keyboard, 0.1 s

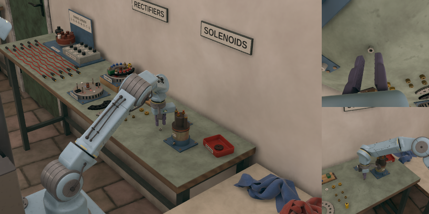R -23 1038 1739, 0 100 0, -95 0 -30, 21. Camera 1080, 0 48 88, 100 1 0

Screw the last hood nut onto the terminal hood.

> d1 f4 s1
